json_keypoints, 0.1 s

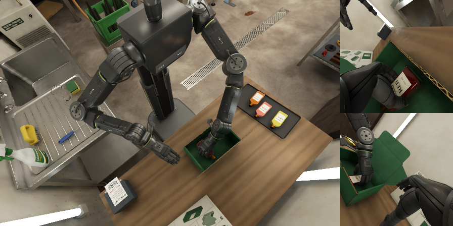R 424 -292 172, 32 11 -94, 89 29 34, 81, tips 13 -11 103, 18 89 104, 4 90 105, -11 90 102, -24 88 86. L 505 -118 24, 14 -1 -99, 7 100 0, 47, tips 13 -8 105, 17 -68 105, 3 -68 105, -11 -68 102, -23 -63 92. Base. Camera 584 -332 945, -38 21 -90, 65 75 -10
{"right": {"points": [385.2, -304.8, 285.1, 379.0, -307.0, 155.1, 468.9, -277.5, 189.3], "thumb": [12.6, -10.6, 103.2], "index": [17.7, 89.0, 104.3], "middle": [3.6, 89.9, 105.4], "ring": [-10.7, 90.1, 102.2], "little": [-24.0, 87.6, 86.0]}, "left": {"points": [488.2, -117.4, 142.7, 507.4, -84.8, 24.0, 502.5, -151.7, 23.8], "thumb": [13.0, -8.0, 104.7], "index": [17.5, -67.7, 105.2], "middle": [3.3, -67.7, 105.5], "ring": [-10.7, -67.5, 102.4], "little": [-22.9, -63.0, 92.0]}, "base": [0.0, 0.0, 0.000]}

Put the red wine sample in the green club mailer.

{"right": {"points": [385.2, -304.9, 285.1, 379.0, -307.1, 155.2, 468.9, -277.6, 189.3], "thumb": [12.4, -10.6, 103.2], "index": [17.7, 88.3, 104.5], "ring": [-10.6, 89.7, 102.1], "little": [-24.0, 87.8, 86.0]}, "left": {"points": [488.5, -117.3, 142.5, 507.7, -83.3, 23.8, 502.6, -152.9, 23.5], "thumb": [13.1, -6.6, 104.7], "index": [17.5, -69.8, 105.2], "middle": [3.3, -69.8, 105.5], "ring": [-10.7, -69.6, 102.4], "little": [-22.9, -65.0, 92.0]}, "base": [0.1, -0.1, 0.000]}
